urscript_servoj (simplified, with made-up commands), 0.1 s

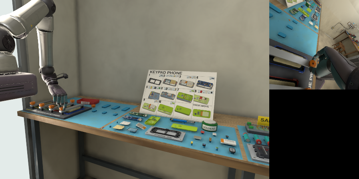R joints -19 55 15 104 134 -61 -11, 407 102 856, 0 -1 -100, -20 -98 1, 11, tips 15 29 124, 18 65 126, 6 45 63, -10 43 56, -22 41 51. Torso joints 766. Base. Camera -267 -685 1130, 89 43 -17, 44 -90 2
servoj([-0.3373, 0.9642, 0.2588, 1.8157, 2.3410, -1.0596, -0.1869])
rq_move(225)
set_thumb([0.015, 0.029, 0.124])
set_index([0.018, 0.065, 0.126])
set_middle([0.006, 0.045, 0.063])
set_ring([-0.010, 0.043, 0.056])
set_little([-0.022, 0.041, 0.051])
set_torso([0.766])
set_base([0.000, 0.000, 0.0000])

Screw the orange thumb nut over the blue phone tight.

servoj([-0.3361, 0.9633, 0.2605, 1.8146, 2.3443, -1.0600, -0.1868])
rq_move(255)
set_thumb([0.019, 0.038, 0.121])
set_index([0.018, 0.055, 0.123])
set_little([-0.021, 0.041, 0.052])
set_base([0.000, 0.000, -0.0005])
